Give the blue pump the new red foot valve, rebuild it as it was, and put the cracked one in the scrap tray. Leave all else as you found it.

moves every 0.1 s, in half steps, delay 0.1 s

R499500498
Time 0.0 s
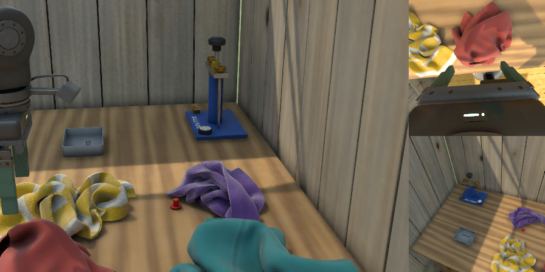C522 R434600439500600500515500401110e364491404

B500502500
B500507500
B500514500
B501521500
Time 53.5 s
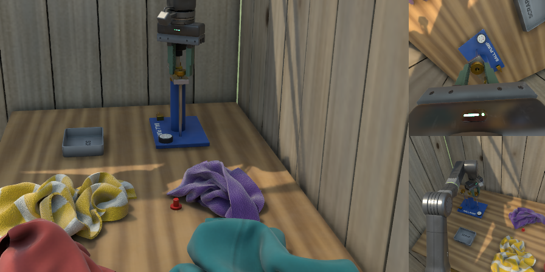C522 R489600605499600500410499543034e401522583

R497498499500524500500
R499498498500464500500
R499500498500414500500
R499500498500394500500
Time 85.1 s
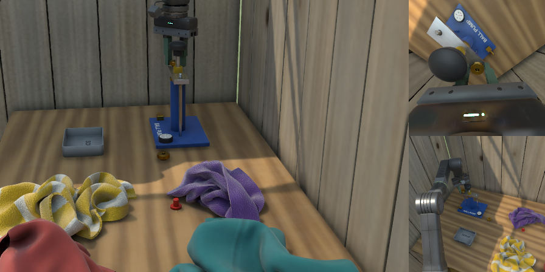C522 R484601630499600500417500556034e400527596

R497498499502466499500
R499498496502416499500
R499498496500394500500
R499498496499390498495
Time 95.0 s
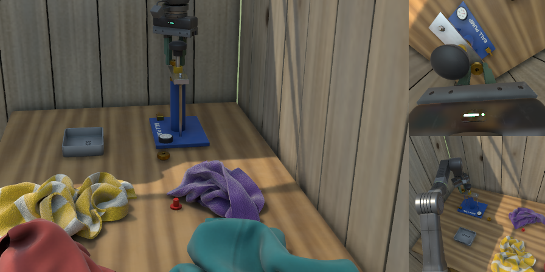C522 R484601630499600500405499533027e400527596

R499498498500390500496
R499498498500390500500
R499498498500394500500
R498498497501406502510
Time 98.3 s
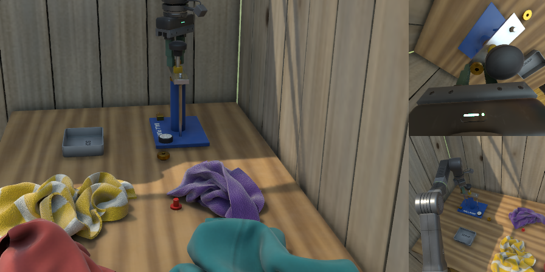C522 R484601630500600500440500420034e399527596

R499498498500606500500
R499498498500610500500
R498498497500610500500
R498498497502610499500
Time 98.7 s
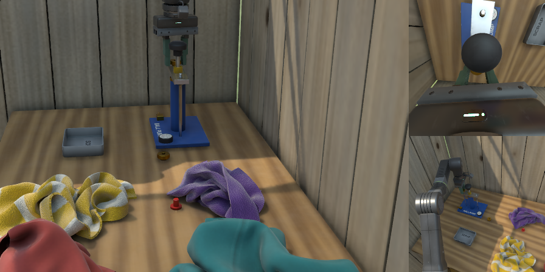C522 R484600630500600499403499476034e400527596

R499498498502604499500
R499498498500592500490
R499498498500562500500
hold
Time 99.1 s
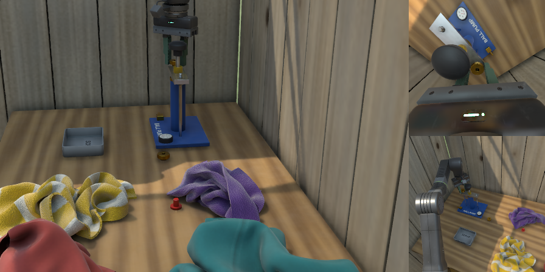C522 R484600630500600500414500550034e400527596

R496498498500466500500
R499498496500416500500
R499498496499394498500
R499498496499388498496
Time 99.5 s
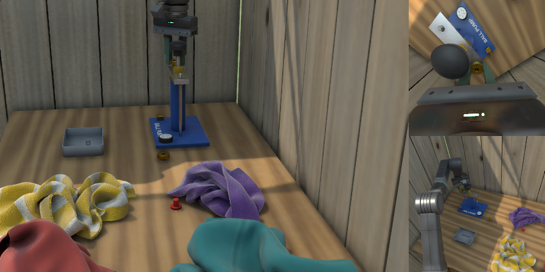C522 R484600630499600500406499533027e400527596

R498498497500388500500
R498498497500390500500
R498498497500396500500
R498498497500408500500
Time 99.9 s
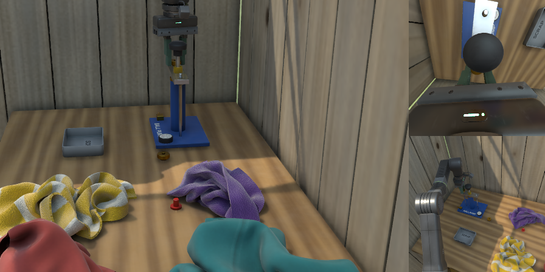C522 R484600630500600500412500452027e399527596

R501498497500438500500
R501498497500468500500
R498494497500488500500
R498492497
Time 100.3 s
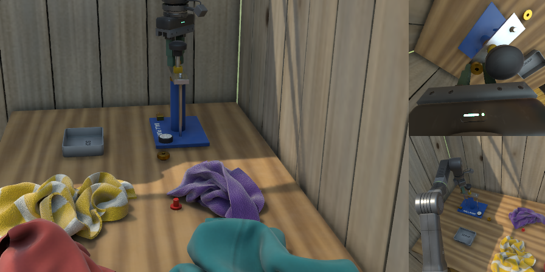C522 R484600630500600500445500416027e399527596

hold
hold
hold
R499484498
R496474498
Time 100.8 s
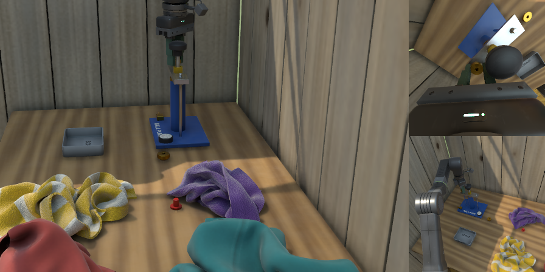C522 R484600630500600500446500416027e399527595

R478478503502498499500
R458490510505496497500
R437508512505494497500
R427532507
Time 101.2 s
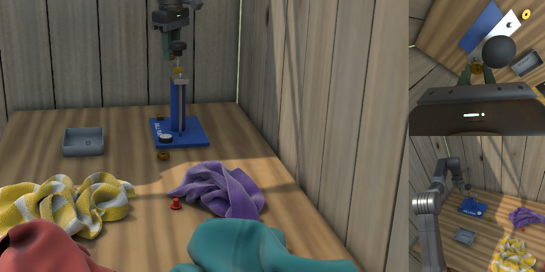C522 R480596631501600502447502415027e395522594

R427562499
R434586492
R441600485497504499500
R446606481497506499500
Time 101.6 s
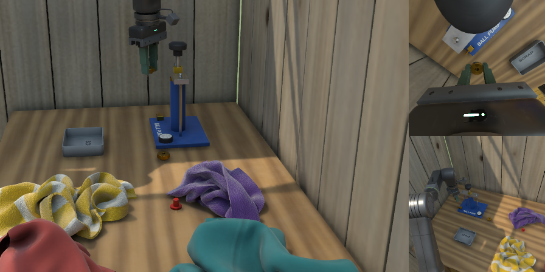C522 R465609632502600503449503414027e386515593

R451608482498508501500
R461604483498510501500
R474590487499508503500
R484572491499504503500
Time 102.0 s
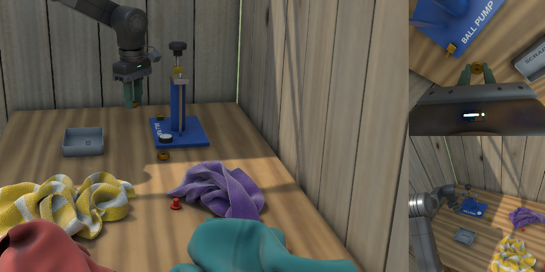C522 R455633628501600500444501417027e388518597

R493548493
R498526497500500500515
R499508498
R499500498
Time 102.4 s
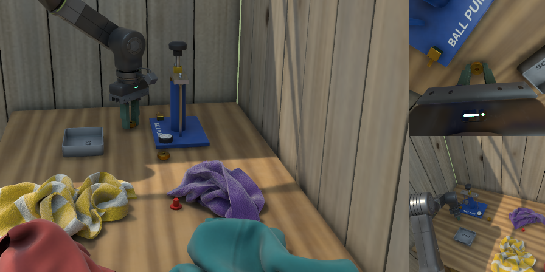C522 R453645627500600500442500418027e391522600

hold
hold
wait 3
R499486498
R499474498499500498500
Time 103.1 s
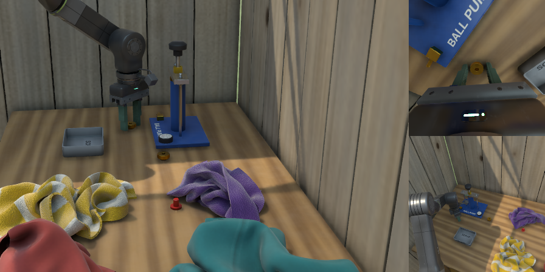C522 R453645627500600500442500418042e391523600

R504464495493498493500
R509460489484494484503
R517462483472490470500
R527462479462484458509
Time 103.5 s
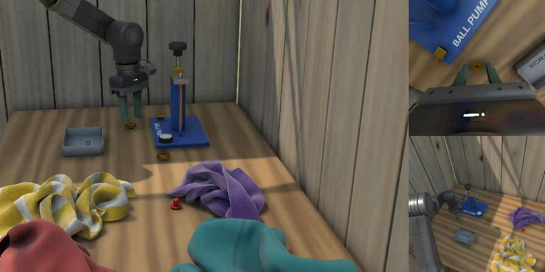C522 R455637626509599491444498417042e386518600

R531462478460480452500
R534462479463476450514
R532462480472474452500
R530462484478472454500
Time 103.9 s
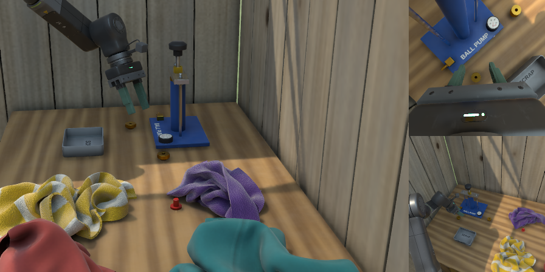C522 R461630622540587471454491412056e382517602

R531460486485470457500
R532462490491468462500
R529464492497468468500
R526466492502470472500
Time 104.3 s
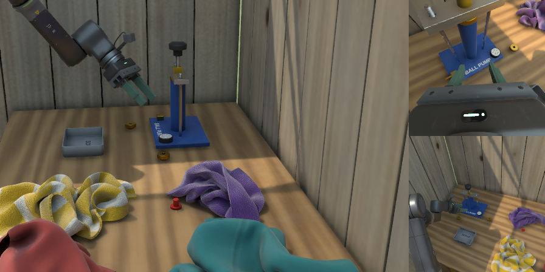C522 R468622619571566474472492404056e381515598

R524470493506474477500
R521476495505478482500
R517484496505486489500
R511492498504492495500
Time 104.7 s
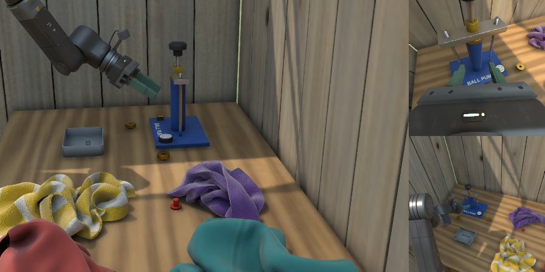C522 R473616618585552490490498401056e384512589

R503496498502496496500
R501498497
hold
hold
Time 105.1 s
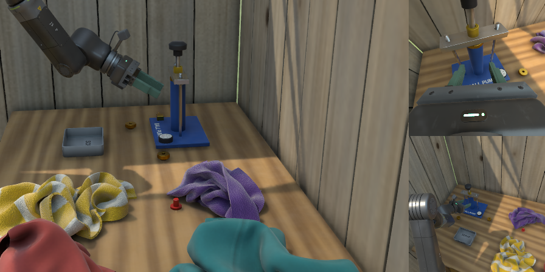C522 R475616618587550494493500400056e386512587

hold
hold
R497496499
R498496501
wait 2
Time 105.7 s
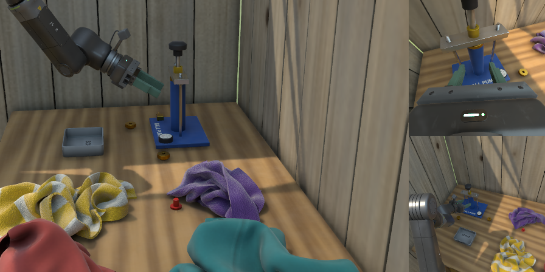C522 R475615618587550494493500400056e386512587

hold
R506502498
R518508498
R537520497
R551528496
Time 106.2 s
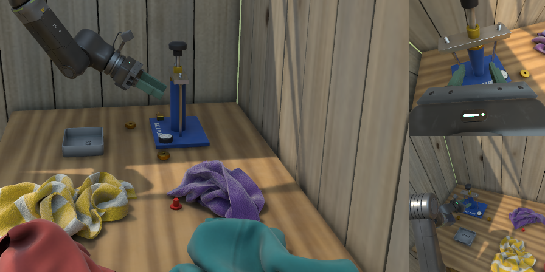C522 R480618618586550494493500400056e389514587

R553530495
R545524495
R531516496
R518508495
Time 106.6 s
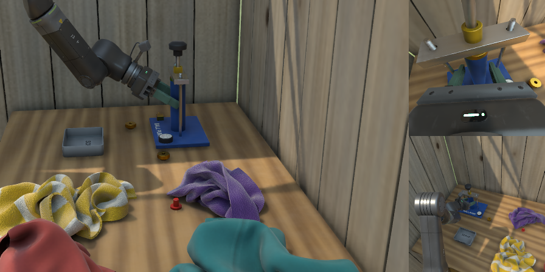C522 R489623618586550494493500400056e396520588

R508502497
R500500500
hold
R497498499500500500460
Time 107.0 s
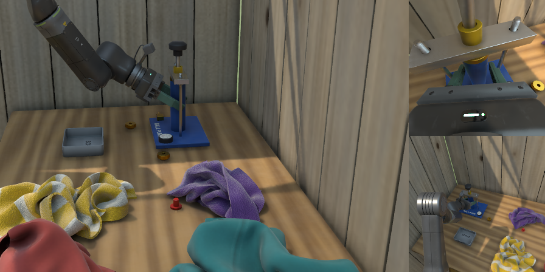C522 R491624617586550494493500400056e398522588

R499498498500500500460
R499498498500500500460
hold
R499498498500500500460
R499498498500500500490
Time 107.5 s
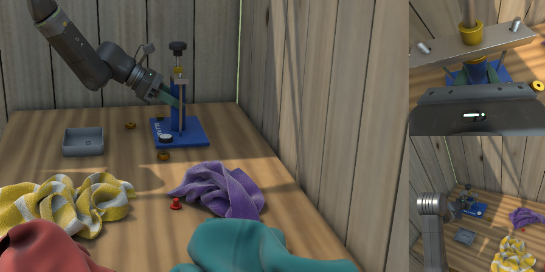C522 R491624617586550494493500400040e398522588

R499498498500500500490
R497498499500500500490
hold
hold
R499498498
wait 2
R499486498
R499470498
R497450499
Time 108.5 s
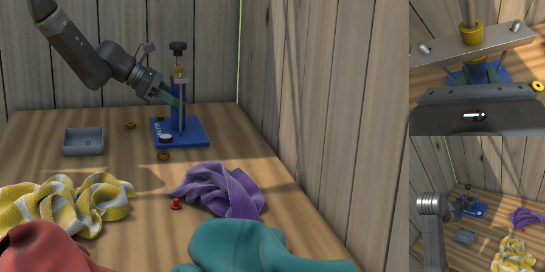C522 R491623617586550494493500400040e398521588

R493440497
R475450493
R458466481501504497500
R452478458501510497500
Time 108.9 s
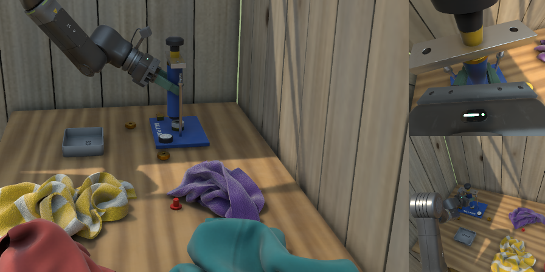C522 R488613616586550494493500400040e391515585

R456486433500516500500
R476492412500518500500
R497496405500520500500
R519500407500520500500
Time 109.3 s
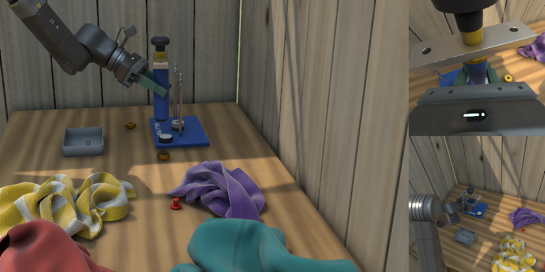C522 R481611601585550484482500402040e386510580

R535502413500518500500
R549506420500514500500
R557512427499512498500
R561516434499512498500
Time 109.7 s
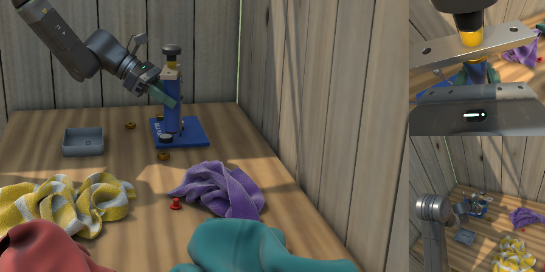C522 R490613583582550474470500405040e391511574

R561520441500512500500
R560528449500510500500
R551534458499508498500
R531538474499506498500
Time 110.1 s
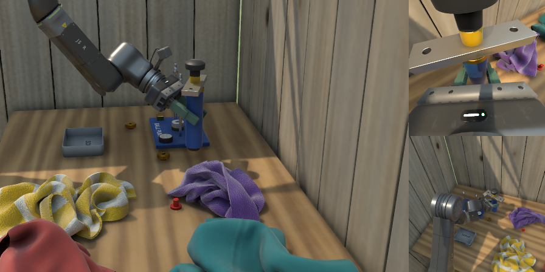C522 R504619570580551467462500408040e401518570

R512538492
R500528500
R497520499500500500516
R497508499
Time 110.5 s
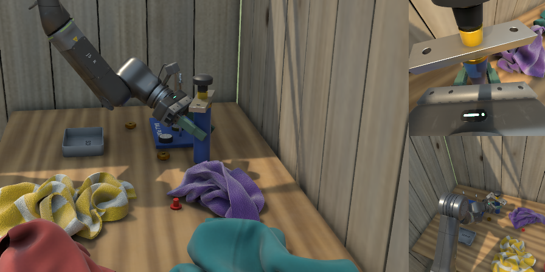C522 R507627568579550465460500408040e409525569

hold
hold
hold
hold
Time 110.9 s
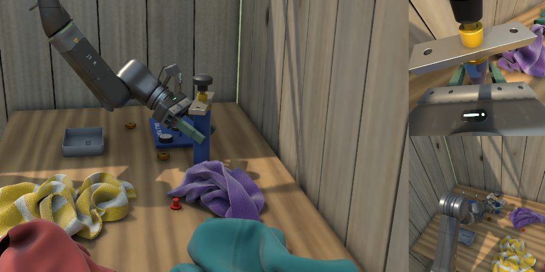C522 R507628568579550465460500408056e409526569

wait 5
R498500501
hold
hold
hold
R488492504
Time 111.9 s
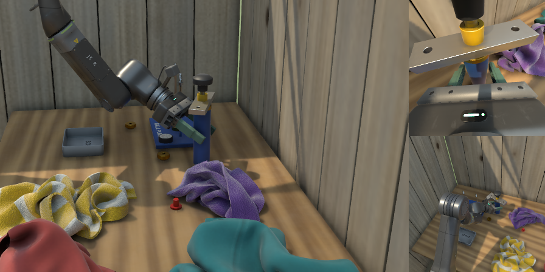C522 R507628568579550465460500408056e409526569

R474482508
R454470517
R440462526
R444470529490492507500
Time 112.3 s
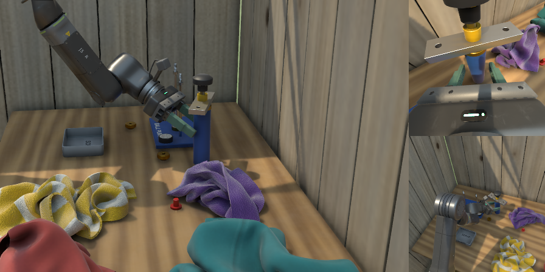C522 R500624571579550465460500408056e405522571

R457482522479484515500
R465494524465472527500
R469500529453462535500
R471502535447456536500
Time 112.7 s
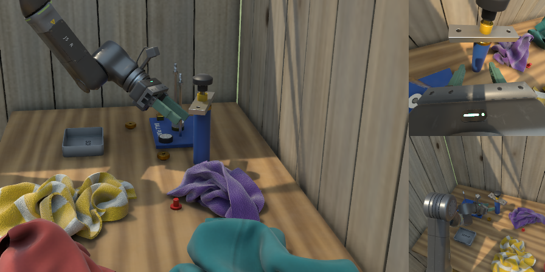C522 R490621577577555467477476406056e397516574

R473504535447454536497
R475506537447452536500
R477506538449450535500
R477504538451446534500
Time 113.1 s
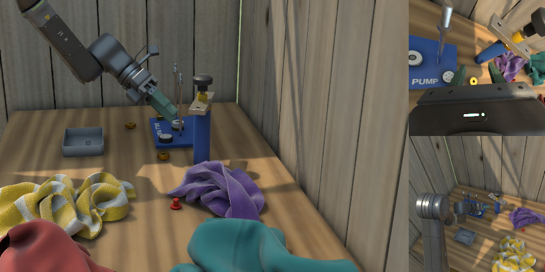C522 R485622585572563470520440422053e393514578

R477504538452444536496
R476504539452444533500
R476506539456442531500
R476506536457438530500
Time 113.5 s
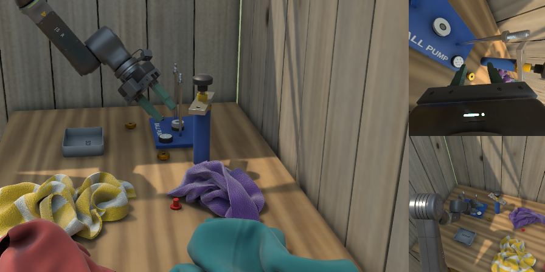C522 R480623594566571475562430464049e389513582

R475506534457436530497
R478504532459436528500
R486504532462436526500
R495506528465436524500
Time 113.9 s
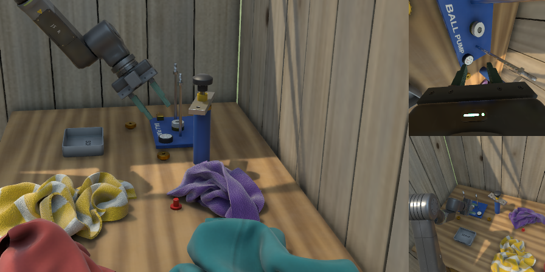C522 R475625602560578482580443520046e386511585

R505506525467436523500
R512506521470434520500
R516506520474434518500
R518504522476434514500
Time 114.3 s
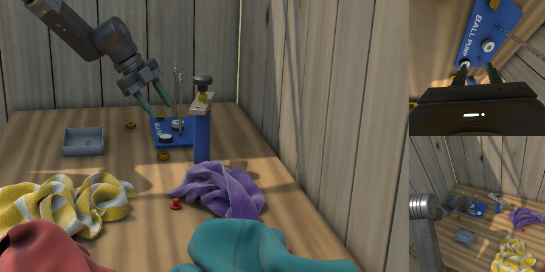C522 R477627607553584491566466567046e386513587

R517504527476430511500
R515506533475428510500
R517508535476428507500
R524508527477434501500
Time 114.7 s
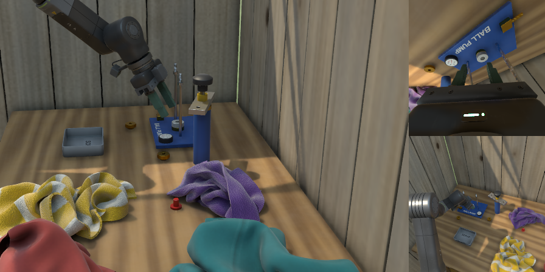C522 R481628614547588502524485596046e389515589

R529506517479442498500
R526506509484458499500
R519502504491476497500
R509500499496488498500
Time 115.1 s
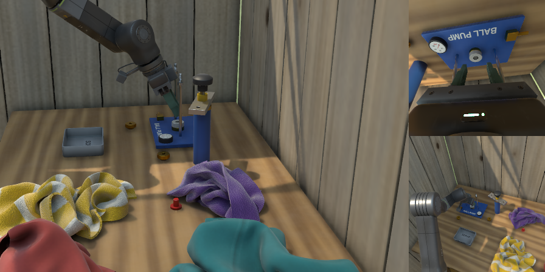C522 R487630618546589507487499599046e393519591

hold
R499498498
hold
R499502498
R498516497
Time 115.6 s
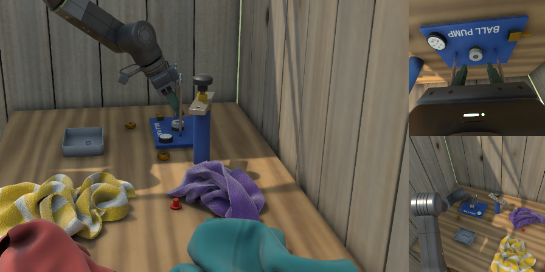C522 R488630618546588508484500599046e394519591

R495530496
R496534498
R499530498
R499518498
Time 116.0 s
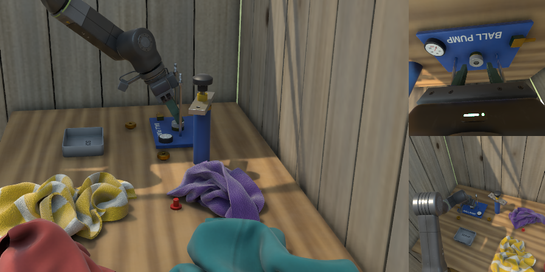C522 R488636618546588508484500599046e396522592

hold
hold
R499498498500500500484
R499498498
hold
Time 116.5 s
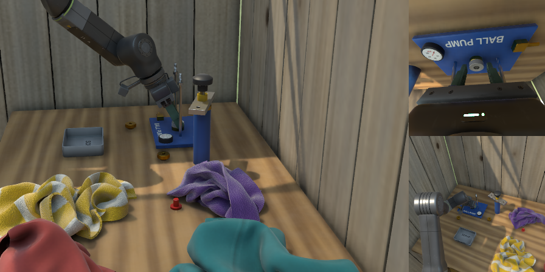C522 R488638618546588508484500599046e397523592

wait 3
R499498498500500500496
hold
hold
R497488499
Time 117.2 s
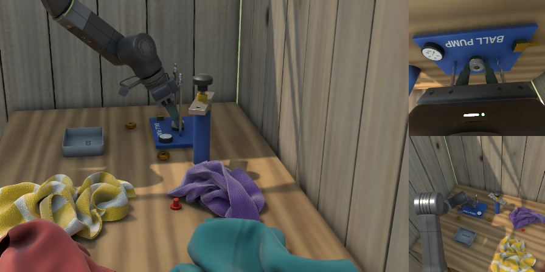C522 R488638618546588508484500599033e397523592

R496478498
R488478496
R477484494
R461492493
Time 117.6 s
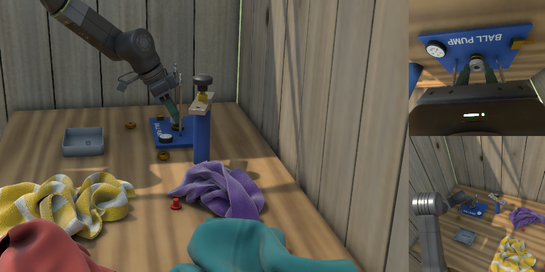C522 R486635617546588508484500599033e395521591

R451502492
R458518492
R474530494
R488528496
